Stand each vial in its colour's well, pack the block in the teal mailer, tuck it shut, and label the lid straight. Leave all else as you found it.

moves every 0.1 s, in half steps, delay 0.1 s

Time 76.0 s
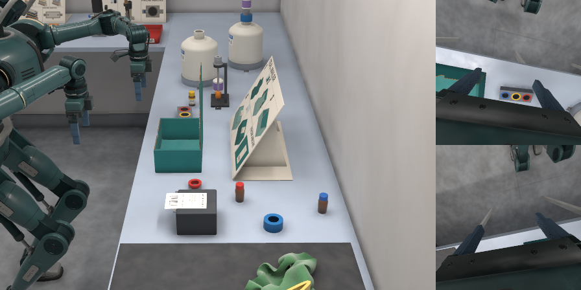C529 R393706640500600500501500600110e343663583 L428709723501600500502500600110e394664790

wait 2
L505500498499502497500
L512502497497504492500
L520502493495506487500
L528502490493508482500
L536500487491510476500
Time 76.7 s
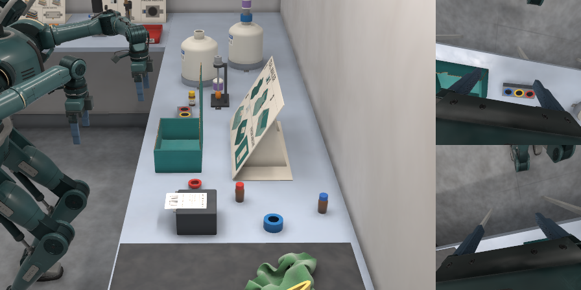C529 R393706640500600500501500600110e343663583 L432709722508600497506503600110e394664791

L544498484490514472500e495494511
L549494482488518467500
L553486477488522462500
L557478474488526456500
L558468471488530451500e494498519
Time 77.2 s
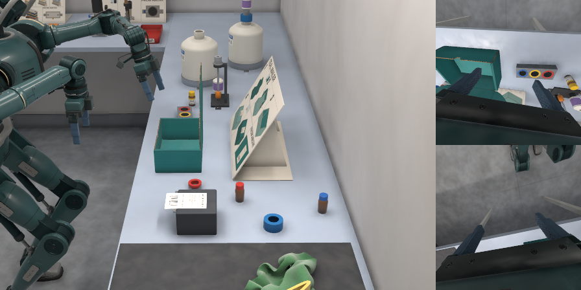C529 R393706640500600500501500600110e343663584 L444707717536592483524508597110e393665794

L556458465489536445500e493498521
L549448462491540440500e493500521
L540438458494542437500e491498522
L530426454496546433500e491498520
L516414452498550428500e491500522
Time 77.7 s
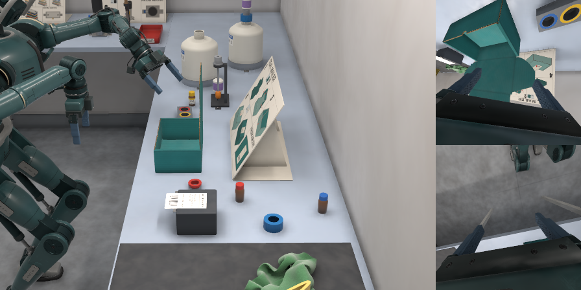C529 R393707640500600500501500600110e343663583 L458693707568561458558492581110e392664799

L499408452500550424500e491498522
L481408453504550424500e490494519
L466412453508552425500e490494518
L453422458510550426500e490494518
L441438464514548428500e491492516
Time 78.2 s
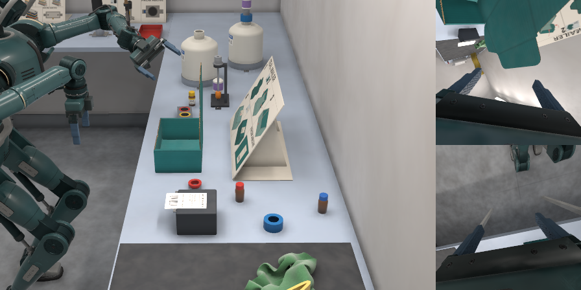C529 R393706640500600500501500600110e343663583 L454669694565514425566441547110e389663804

L435460470520548432500e492494514
L434478476525546437500e493494512
L435498483530544439500e492488509
L436520492536542441500e492488509
L442540503541540446500e491488511
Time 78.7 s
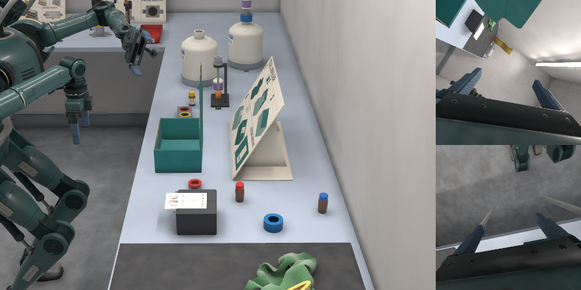C529 R393706640500600500501500600110e343663583 L436663687531505405528404505110e387660808

L452556514545538452500e492488509
L464570524550534454500e492488508
L476578535554530456500e492490508
L490580548554526460500e492490508
L503578560554520465500e492490508
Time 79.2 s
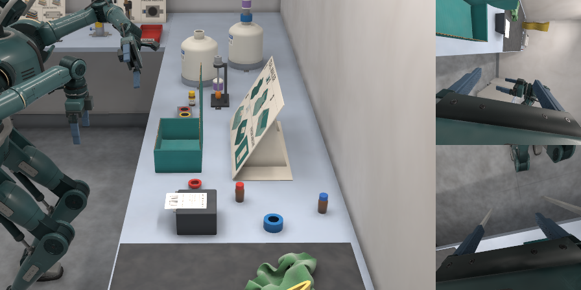C529 R393706640500600500501500600110e343663583 L425680694510540409480411459110e384657810

L512574568555516467500e493490506
L521566572555512469500e494490504
L530556578553508473500e494490504
L533546580550506476500e494490504
L534536578544502478500e497494503
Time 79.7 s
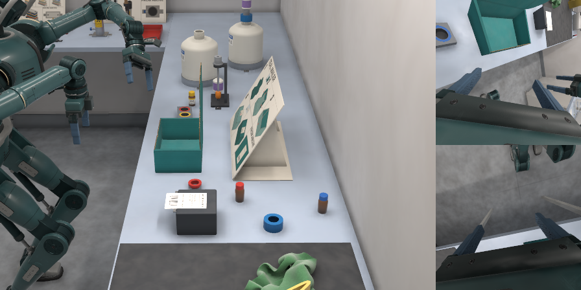C529 R393706640500600500501500600110e343663584 L430697712516574434454447429110e382654812

L532528572541500481500e497494503
L530520567538500483500e497494501
L529512560532498486500e497494501
L526506552527496488500e497494501
L521504544522498490500e497494501
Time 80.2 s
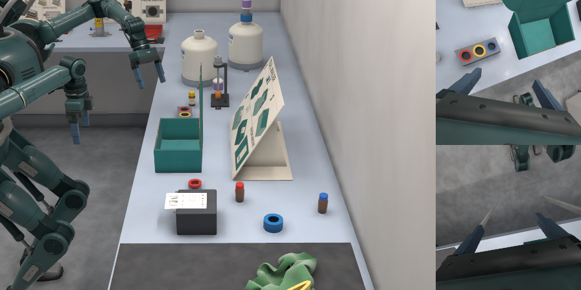C529 R393706640500600500501500600110e343663583 L439704733531589467447488416110e381653813

L514502532517498492500e497496501
L510500522511498496500e497498501
L504500511505498498500
hold
L500500500
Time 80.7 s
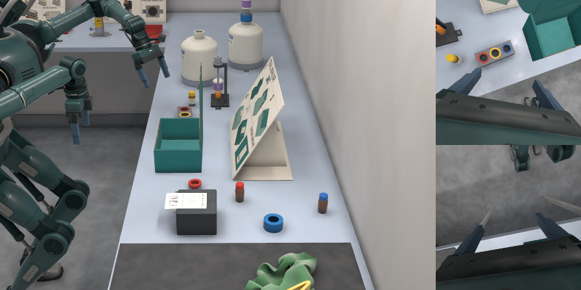C529 R393706640500600500501500600110e343663583 L442704739536591478449500414110e380652814

hold
hold
L480500526
L462500553
L455500564
L456500562
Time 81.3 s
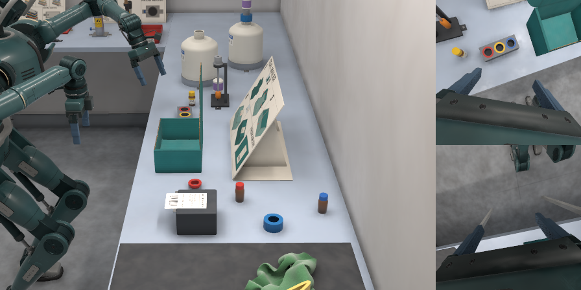C529 R393706640500600500501500600110e343663583 L438704745536591478449500414110e376653819

L454500561
L458500558
L474500535
hold
hold
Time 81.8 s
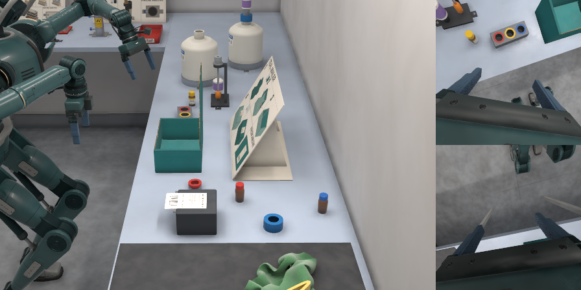C529 R393706640500600500501500600110e343663584 L428704759537590478449500414110e363657832

hold
hold
B501498503
B503494507
B506489513
B508484518
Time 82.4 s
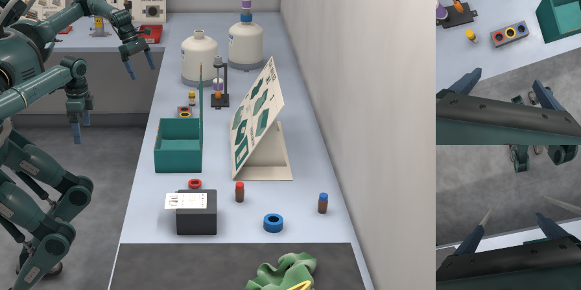C529 R394706640501600500500500600110e345663583 L428704760536591478449500414110e363657832

B510480523
L500500500 B512477528
B514474532
B515471535
B517468538
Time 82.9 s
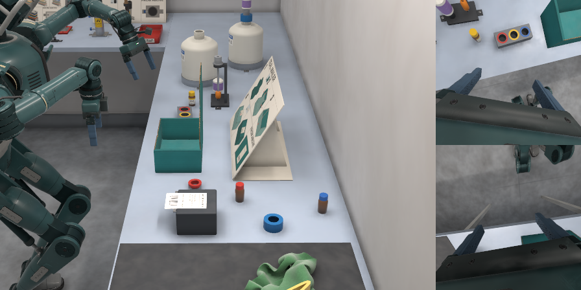C529 R407706637500600500491500600110e363663576 L429704759538591482458500409110e357657825

B518466540
B519465542
B519464544
B519464544
B520464544
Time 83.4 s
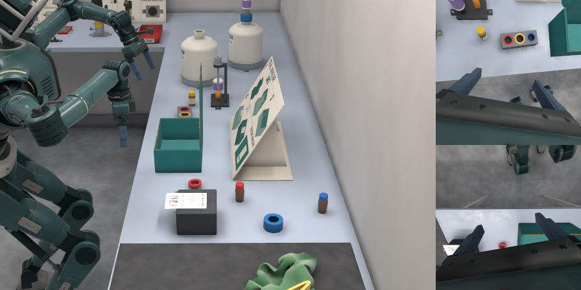C529 R428706635500600500476500597110e394663568 L431704759541591488472500404110e349657813

B520464544
B519465542
B518466540
B516469537
B515472535
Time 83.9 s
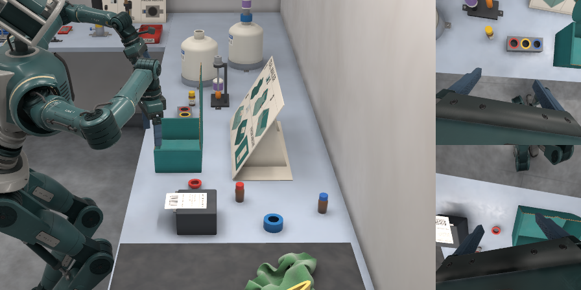C529 R449706637500600500460500592110e427663565 L432704760542591495488500401110e344657800

B513475530
B511478527
B509481522
B507486517
B505490512
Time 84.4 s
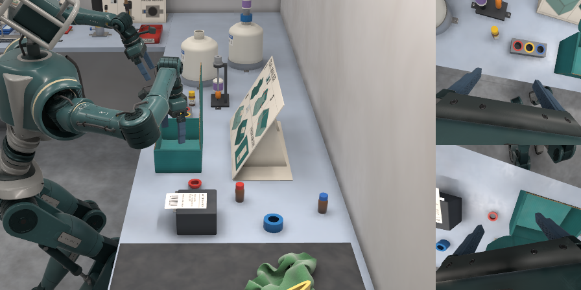C529 R463706640500600500451500587110e450663566 L433704760542591499498500400110e341657790

B503495507
hold
hold
hold
hold
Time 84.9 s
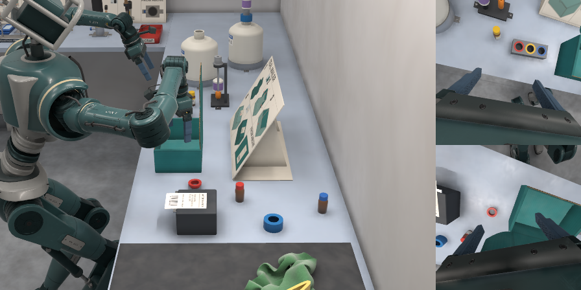C529 R467706641500600500448500586110e455663567 L433704761542591500502500400110e340657788

R504474465502524510460
R510452430506548518460
R524456419506560522460
R538472423505564524460
R552492433504564526500
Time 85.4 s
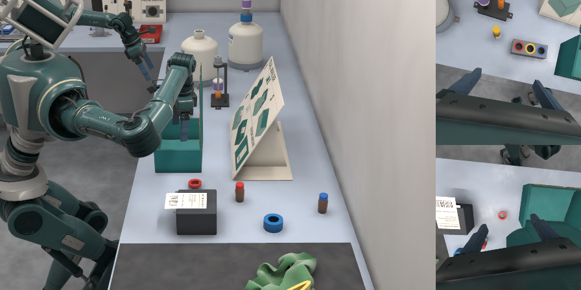C529 R470699629490599505476493597087e448667559 L433704760542591500501500400110e340657788

R561510444504564526500
R571528452505562524500
R578540460504560521500
R583548464504558521500
R584550471505552519500
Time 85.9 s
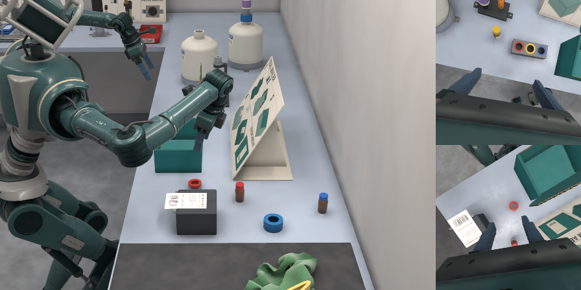C529 R487703614474594521536489593056e445671556 L433704760542591500502500400110e340657788

R584552471504550517500
R584552471504552517500e530494530
R586554472504552517500
R583548474502548516500
R552532485501530509500
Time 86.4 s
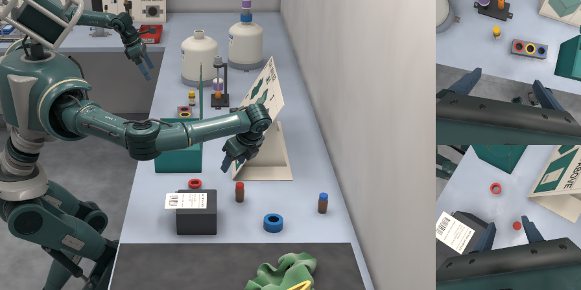C529 R510716605472588538577497563056e453670563 L433704760542591500502500400110e340657788

R519512495
hold
hold
R499500502500500500500
R499500502
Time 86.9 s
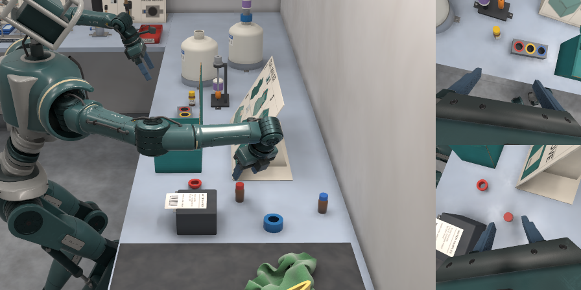C529 R517721603474587542585500553056e456671568 L433704760542591500502500400110e340657788

R500514500500500500490
R503540499
R498558504
R491558516
R486550522
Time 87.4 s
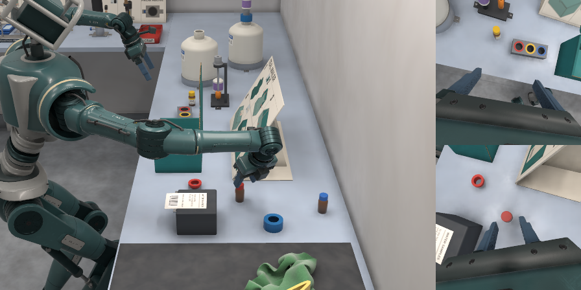C529 R516730604473587542585500553046e457673568 L433704760542591500502500400110e340657788

R489540521
R492528514
hold
hold
hold
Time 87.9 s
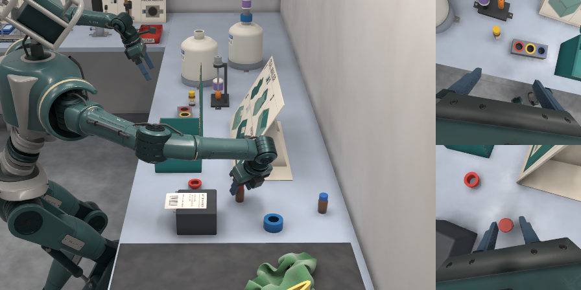C529 R514737608474587542585500553046e456675567 L433704760542591500502500400110e340657788

R500500500500500500471
hold
hold
hold
hold
hold
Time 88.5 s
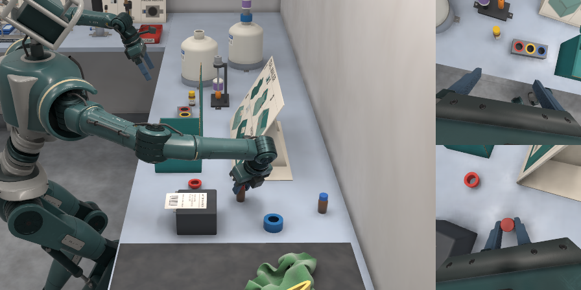C529 R514737608474587542585500553026e456675567 L433704760542591500502500400110e340657788

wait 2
R501458509
R499420523500502500500
R494422554500506500500
R491444581500510500500e507476509
R491456596500510500500
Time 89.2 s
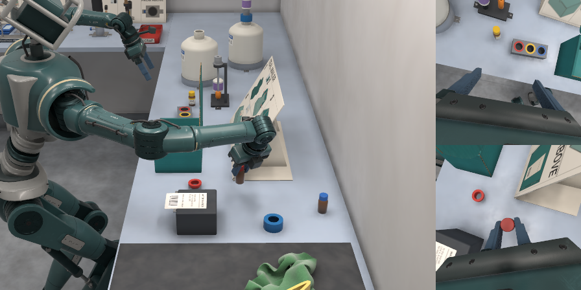C529 R513724616475587543587500550026e455672566 L433704760542591500502500400110e340657788

R492458599502512501500
R491460596502512501500
R492460599500510500500
R491460596500510500500
R491458598500512500500
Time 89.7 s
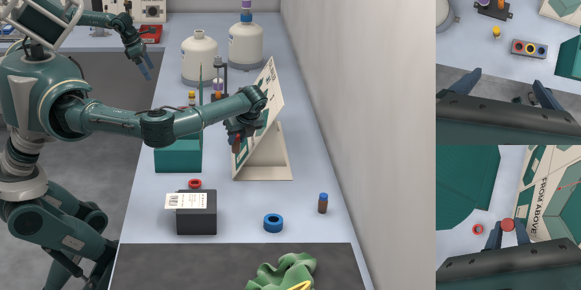C529 R511712643480587545591500541026e460667573 L433704760542591500502500400110e340657788

R494460595500512500500
R493460597500510500500
R493460597500510500500e518472554
R491458598501512498500e517468557
R493458597501512498500e516470564
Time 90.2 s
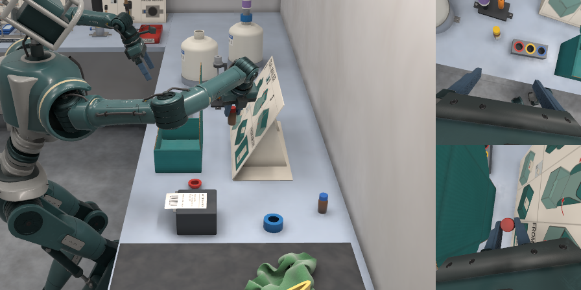C529 R508701670484587547595501531026e466661586 L433704760542591501502500400110e340657788

R493458597502512501500e514472569
R493460597502512501500
R491460596501512498500
R493458597501510498500
R492460599500510500500
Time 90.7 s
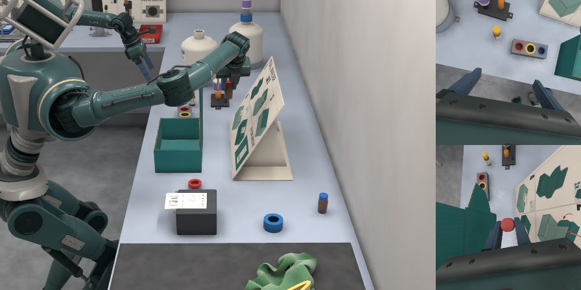C529 R506691694489586549598500521026e469653605 L433704760542591501502500400110e340657788

R491464598500512500500
R486466598501512498500
R479476600501514498500
R471492598500514500500
R461514592500514500500e477492569
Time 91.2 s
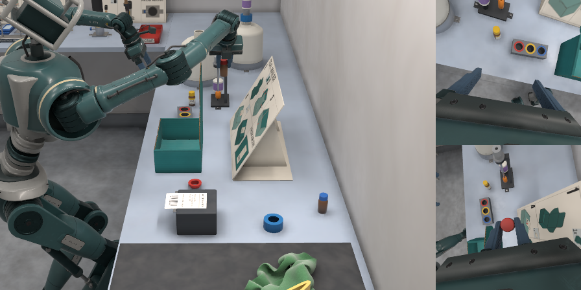C529 R501682724495587550600501509026e466648630 L433704760542591501502500400110e340657788

R451532584501516498500
R444546570501514498500
R441560557500514500500
R440570544500512500500
R437576536500512500500
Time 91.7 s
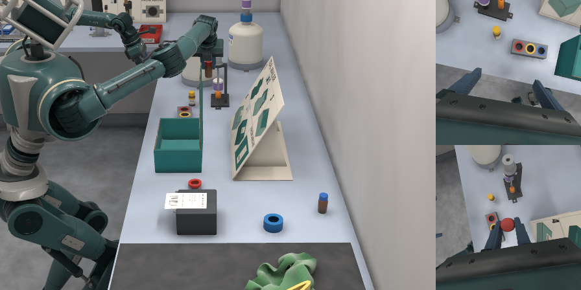C529 R488692742501587550600500497026e461648644 L433704760542591500502500400110e340657788

R438576532500512500500
R436578532500510500500
R439580530500512500500
R444580528500512500500
R460576522500508500500
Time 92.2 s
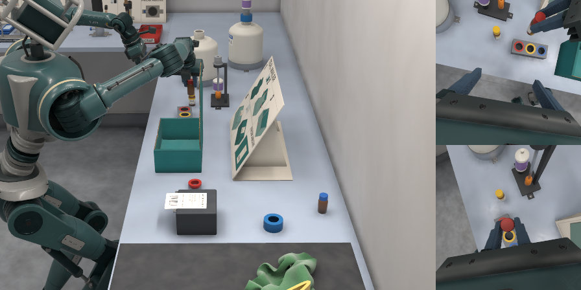C529 R469715752508587549599500485026e459650650 L433704760542591500502500400110e340657788

R475570513e492520525
R487542505e494508515
hold
hold
hold
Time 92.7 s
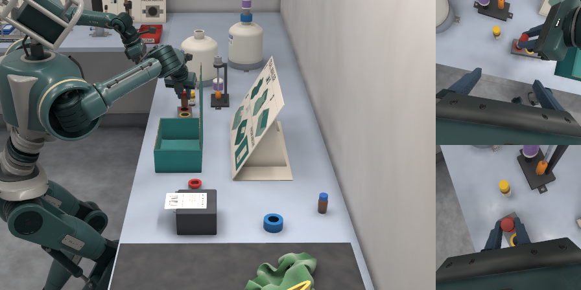C529 R464727755509587549598500483026e457654656 L433704760542591500502500400110e340657788

hold
R500504500
R500510500
R498512499
R498510499
R498510499
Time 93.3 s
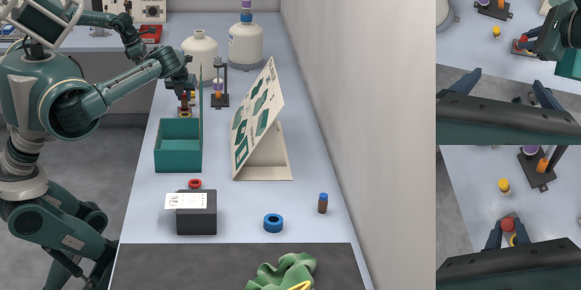C529 R464729755509587549598500483026e457654656 L433704761542591500502500400110e340657788

R500512500
R500512500
R500512500
R500510500
R500512500
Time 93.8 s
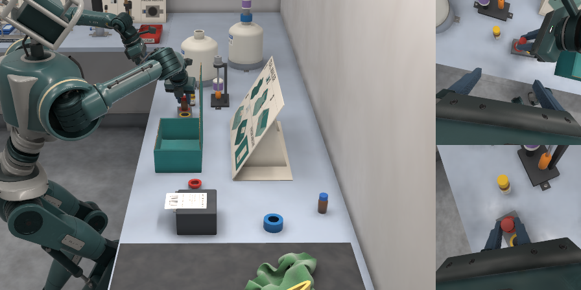C529 R464732755508587549598500483026e457656657 L433704760542591500502500400110e340657788

R500512500
R500512500
R502510501
R500510500
R500510500500500500516
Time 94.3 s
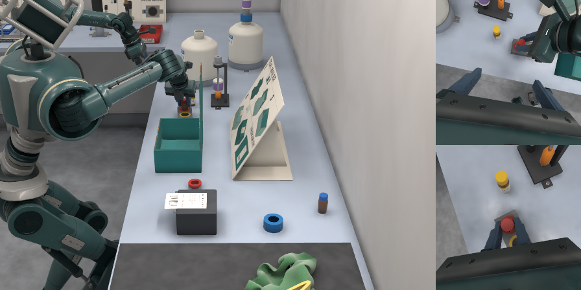C529 R464735755508587549598500483026e457657658 L433704760542591500502500400110e340657788

hold
hold
hold
hold
hold
R498454499500500500514
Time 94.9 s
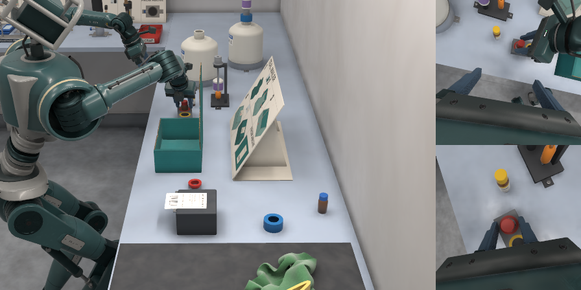C529 R464736755509587549598500483042e457658658 L433704760542591500502500400110e340657788

R496410498500502500500
R492392494501508498500
R485394489503512497500
R483394488503514497500
R481394488503516497500
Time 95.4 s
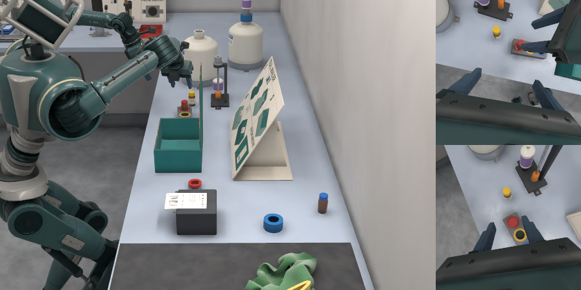C529 R462715754512586550597499478056e455645653 L433704761542591500502500400110e340657788

R481396488502516496500
R481394488502516496500e464436482
R483394484502516496500e462440477
R486396477503516497500e466446472
R496400463503518497500
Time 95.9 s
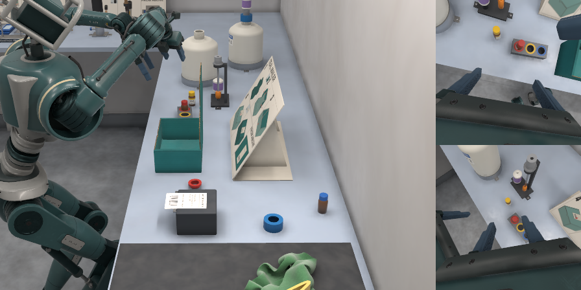C529 R457683749524584549592497462056e446627647 L433704760542591500502500400110e340657788

R507406449503520497500
R520424432503520497500
R533440418504522495500
R545462410502520494500
R550478408502518496500
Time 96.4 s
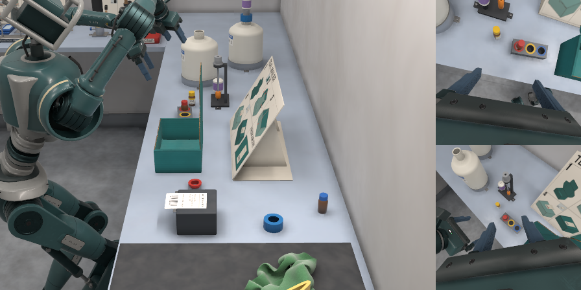C529 R462661732536581547583495445056e441616632 L433704760542591500501500400110e340657788

R554492405502516496500e502492418
R554500405502516496500e505500417
R554502405503516499500e520518417
R556502404503516499500e525528417
R555502406502514496500e526538420
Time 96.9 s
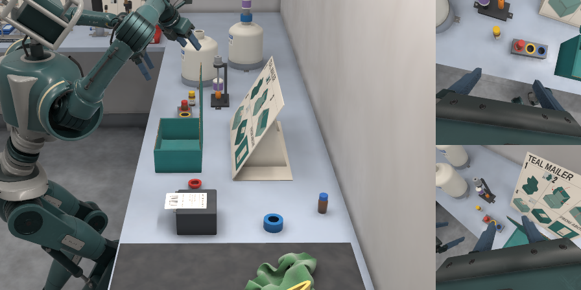C529 R475659708544578543574495433056e444615609 L433704761542591500502500400110e340657788

R555502406502516496500e520542422
R555502406502516496500e519550425
R555502406502516496500
R555504406502516496500
R557504407502516496500e506552435
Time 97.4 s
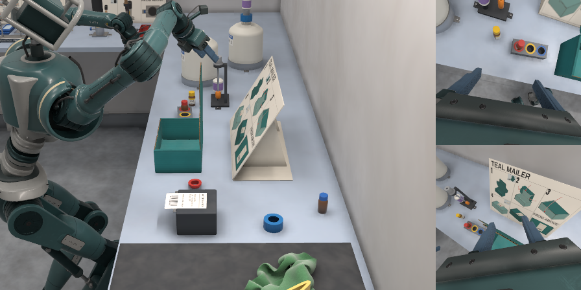C529 R493660680554576537562494422056e449627587 L433704760542591500502500400110e340657788

R556510409502516496500
R559518408503516499500
R560526410503516497500
R558532416502516496500e498560454
R558542420502516496500
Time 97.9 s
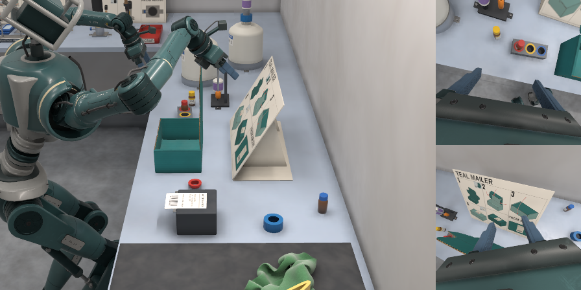C529 R507663657560573532551495414056e449642570 L433704760542591500502500400110e340657788

R559548423503518497500
R557556427503518497500
R558562431502516496500
R556568435502516496500
R555570437504516495500
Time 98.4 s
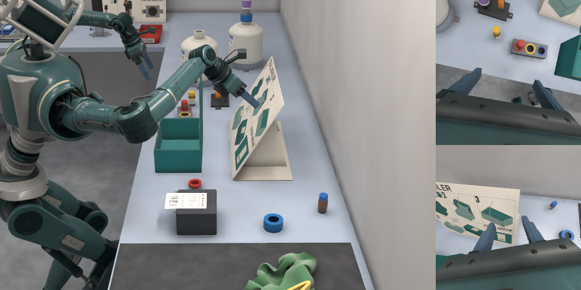C529 R525679635567571523536496407056e448657561 L433704760542591500502500400110e340657788

R555570437504516495500
R555570437502516496500
R555570439502516496500
R555570439503516497500
R554570436503516497500
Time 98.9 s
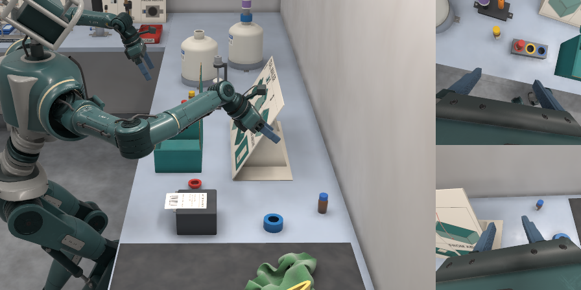C529 R541699617572568514522497402056e446666557 L433704761542591500502500400110e340657788

R554570436502516496500
R555570437502516494500e512518507
R555568439504516495500
R554570436503516497500
R551562441502514496500
